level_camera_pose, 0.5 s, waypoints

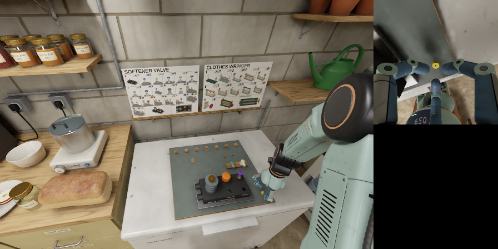R 358 665 335, 0 100 0, 69 0 -72, 25, tips 0 -20 133, 18 10 133, -18 10 132. Base. Camera 704, 0 63 78, 100 0 0
R590666334500600500569500428025t500500500i500500500m500500500 B500500500

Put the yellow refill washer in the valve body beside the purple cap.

R590671334500600500569500428024m500499500
